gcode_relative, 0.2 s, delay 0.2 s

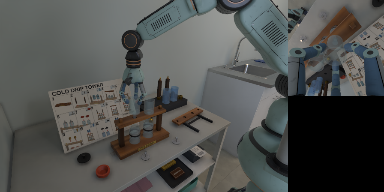R 429 383 258, -2 0 -100, 96 27 -1, 46, tips 0 -32 146, 25 14 146, -28 16 147. Base. Camera -106 705 568, 74 -52 -42, -57 -82 3

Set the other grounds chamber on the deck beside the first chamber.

G91 G1 X0.0 Y-0.3 Z-4.4 A0.0 B0.0 C0.0 S30.7
